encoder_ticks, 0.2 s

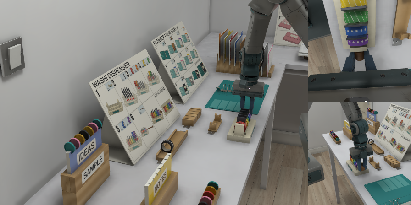R joints -4 34 -46 133 49 32 19, 355 -207 826, 0 0 -100, 98 -17 0, 20. Torso joints 483. Camera 428 1382 1515, 16 -91 -38, -98 -17 -1
2001,2433,1529,3562,2608,2408,2267,20,483

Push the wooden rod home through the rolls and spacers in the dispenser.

1982,2431,1520,3568,2611,2410,2273,0,483
